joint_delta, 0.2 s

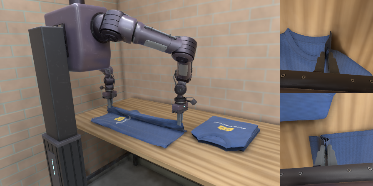R joints 62 46 -96 75 -61 -11 27, 463 -293 69, -4 0 -100, -100 -1 4, 5. L joints 62 51 -98 78 -59 -10 26, 450 326 69, -3 1 -100, 100 1 -3, 8. Torso joints 885. Base. Camera -470 -833 522, 72 65 -24, 66 -75 -5

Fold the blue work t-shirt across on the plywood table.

R507541508572472490529498 L523542487572480500529501 T499 B500500500
